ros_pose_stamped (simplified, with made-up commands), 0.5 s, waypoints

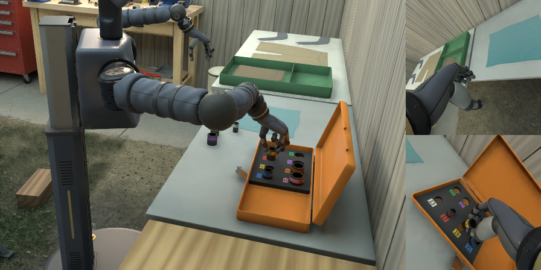R 558 -199 89, 0 0 -100, 99 -10 0, 20, tips 15 29 124, 23 63 125, 6 65 126, -10 43 56, -22 42 51. L 435 467 205, 0 0 -100, -100 -6 0, 60, tips 15 -9 124, 21 -84 126, 4 -85 125, -12 -85 122, -28 -87 109. Base. Camera 74 -1358 726, 19 88 -44, 98 -19 5
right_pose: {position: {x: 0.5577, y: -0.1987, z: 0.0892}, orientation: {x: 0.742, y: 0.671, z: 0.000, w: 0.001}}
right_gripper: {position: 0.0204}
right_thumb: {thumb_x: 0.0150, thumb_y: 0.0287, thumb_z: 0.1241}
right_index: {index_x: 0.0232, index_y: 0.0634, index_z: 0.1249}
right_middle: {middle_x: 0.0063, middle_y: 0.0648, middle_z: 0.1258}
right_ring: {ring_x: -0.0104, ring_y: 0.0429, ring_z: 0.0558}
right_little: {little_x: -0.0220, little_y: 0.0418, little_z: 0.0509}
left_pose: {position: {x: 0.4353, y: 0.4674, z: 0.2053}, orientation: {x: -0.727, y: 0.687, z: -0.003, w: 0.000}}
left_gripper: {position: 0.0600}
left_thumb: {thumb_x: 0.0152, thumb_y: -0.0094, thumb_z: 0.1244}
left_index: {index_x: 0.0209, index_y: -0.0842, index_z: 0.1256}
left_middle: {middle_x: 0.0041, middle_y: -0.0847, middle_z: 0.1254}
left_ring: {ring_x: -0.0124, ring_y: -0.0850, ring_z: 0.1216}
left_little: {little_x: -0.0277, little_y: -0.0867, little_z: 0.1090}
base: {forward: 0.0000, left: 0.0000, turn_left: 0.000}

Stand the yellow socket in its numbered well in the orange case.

right_pose: {position: {x: 0.5571, y: -0.2024, z: 0.0672}, orientation: {x: 0.742, y: 0.670, z: -0.002, w: 0.001}}
right_gripper: {position: 0.0060}
right_thumb: {thumb_x: 0.0155, thumb_y: 0.0409, thumb_z: 0.1210}
right_index: {index_x: 0.0224, index_y: 0.0584, index_z: 0.1242}
right_middle: {middle_x: 0.0061, middle_y: 0.0574, middle_z: 0.1233}
right_ring: {ring_x: -0.0106, ring_y: 0.0432, ring_z: 0.0557}
right_little: {little_x: -0.0216, little_y: 0.0418, little_z: 0.0508}
left_pose: {position: {x: 0.4355, y: 0.4682, z: 0.2048}, orientation: {x: -0.727, y: 0.687, z: -0.003, w: 0.000}}
left_gripper: {position: 0.0602}
left_thumb: {thumb_x: 0.0154, thumb_y: -0.0091, thumb_z: 0.1245}
left_index: {index_x: 0.0209, index_y: -0.0839, index_z: 0.1256}
left_middle: {middle_x: 0.0041, middle_y: -0.0842, middle_z: 0.1254}
left_ring: {ring_x: -0.0124, ring_y: -0.0854, ring_z: 0.1216}
left_little: {little_x: -0.0274, little_y: -0.0865, little_z: 0.1095}
base: {forward: 0.0002, left: -0.0001, turn_left: 0.001}
